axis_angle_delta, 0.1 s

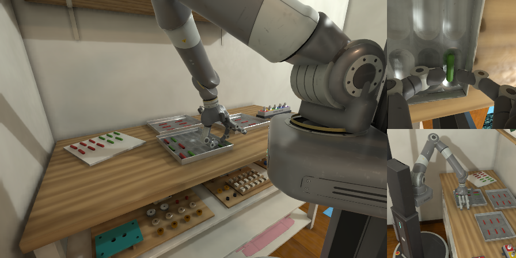R 353 -247 21, -15 -19 -97, -60 -76 24, 15, tips 0 -21 158, 30 116 164, 0 17 161, -30 119 162. Base. Camera 177 454 332, 37 -87 -32, -92 -38 -3

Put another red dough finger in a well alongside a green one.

position: 0.5 0.3 1.3; rotation: 0.47 -0.87 -0.11 0.3; gripper: 2.9; thumb: 0.0 -0.6 0.0; index: 0.0 0.7 -0.6; middle: 0.0 0.9 -0.1; ring: 0.0 0.5 -0.4
base: 0.0 0.0 0.0
